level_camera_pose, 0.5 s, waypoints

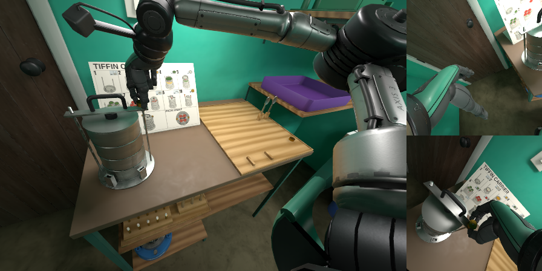R -144 191 360, 0 100 -1, -61 1 79, 20, tips 15 31 124, 24 65 125, 6 66 125, -10 40 65, -21 39 59. L -411 157 75, 0 100 0, 57 0 -82, 96, tips 15 12 123, 21 -106 124, 4 -106 125, -13 -107 122, -28 -104 102. Base. Head -35 29. Camera 439, 7 62 78, 99 -12 0
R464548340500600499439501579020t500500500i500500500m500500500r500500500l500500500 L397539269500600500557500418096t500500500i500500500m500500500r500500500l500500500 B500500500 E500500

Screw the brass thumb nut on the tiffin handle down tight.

R464548340500600499544501590004t502515496i498491497m500492498r500500495l501501496 E501500
